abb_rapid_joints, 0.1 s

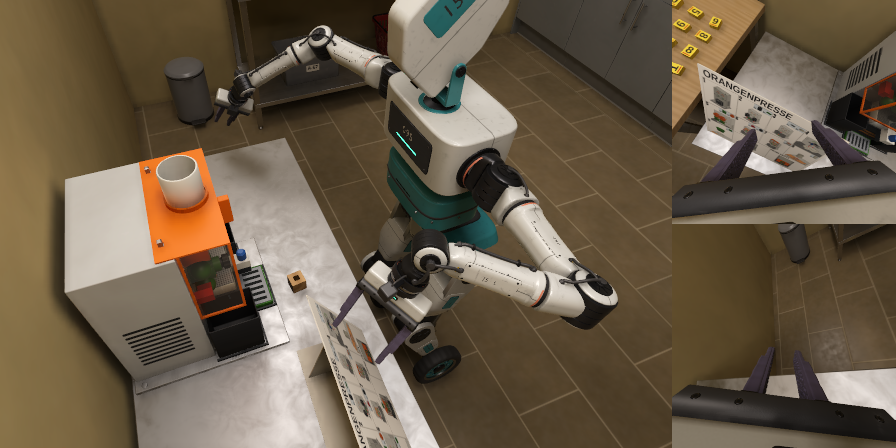R joints 95 74 -125 67 64 -45 -55, 492 -739 125, 30 -52 -80, -85 23 -47, 36. L joints 107 85 -88 120 85 -82 -113, 460 391 334, 47 -1 -88, 46 -85 26, 101. Torso joints 358. Base. Camera 684 778 1190, -27 -60 -75, -92 40 0
T_ROB_R: MoveAbsJ [95.5,73.9,-124.9,66.7,64.4,-45.0,-55.4], vmax, fine, tool0;
T_ROB_R: g_MoveTo 35.7;
T_ROB_L: MoveAbsJ [107.3,84.9,-88.1,119.6,85.2,-82.3,-112.9], vmax, fine, tool0;
T_ROB_L: g_MoveTo 100.8;
Set_torso [357.6];
Set_base [0.0,0.0,0.0];

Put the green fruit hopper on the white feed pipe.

T_ROB_R: MoveAbsJ [95.5,73.9,-124.9,66.8,64.3,-45.1,-55.4], vmax, fine, tool0;
T_ROB_L: MoveAbsJ [104.5,90.4,-88.6,114.9,88.0,-81.8,-119.5], vmax, fine, tool0;
Set_base [0.1,0.0,0.0];
